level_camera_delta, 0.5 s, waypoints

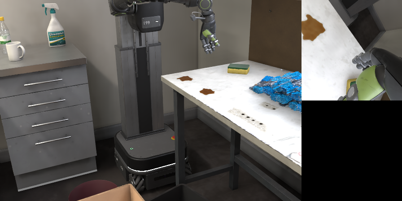R 265 393 1593, 43 81 -40, -23 52 82, 83, tips 16 -2 113, 25 100 110, 7 102 114, -11 102 110, -29 98 91. Camera 1291, -2 37 93, 100 5 0

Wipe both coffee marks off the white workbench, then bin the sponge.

R561522530542545473500t500500500i500500500m500500500r500500500l500500500
